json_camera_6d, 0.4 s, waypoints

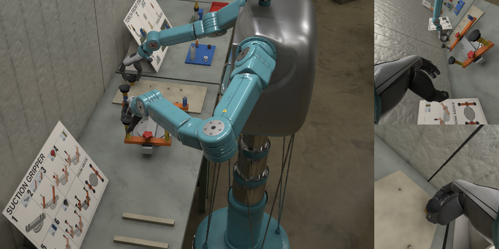R -253 -215 2295, -1 78 62, -98 -12 14, 36, tips 16 22 124, 23 73 125, 6 73 125. L -199 -7 1668, -43 67 61, 19 73 -66, 52, tips 16 -13 125, 24 -80 125, 6 -80 125. Base. Camera 2167, 1 -78 -63
{"right": {"position": [-0.253, -0.215, 2.295], "rotation": [-0.186, 0.608, -0.772, -0.983, -0.124, 0.139], "gripper": 0.036, "thumb": [0.016, 0.022, 0.124], "index": [0.023, 0.073, 0.125], "middle": [0.006, 0.073, 0.125]}, "left": {"position": [-0.199, -0.007, 1.668], "rotation": [0.882, 0.167, 0.440, 0.191, 0.727, -0.660], "gripper": 0.052, "thumb": [0.016, -0.013, 0.125], "index": [0.024, -0.080, 0.125], "middle": [0.006, -0.080, 0.125]}, "base": [0.000, 0.000, 0.000]}

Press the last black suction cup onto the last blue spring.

{"right": {"position": [-0.250, -0.251, 2.262], "rotation": [-0.088, 0.642, -0.761, -0.991, -0.137, -0.001], "gripper": 0.018, "thumb": [0.016, 0.033, 0.122], "index": [0.023, 0.065, 0.124], "middle": [0.006, 0.066, 0.123]}, "left": {"position": [-0.199, -0.007, 1.668], "rotation": [0.886, 0.168, 0.433, 0.185, 0.726, -0.662], "gripper": 0.052, "thumb": [0.015, -0.014, 0.125], "index": [0.024, -0.081, 0.125], "middle": [0.006, -0.080, 0.125]}, "base": [-0.001, 0.000, 0.000]}
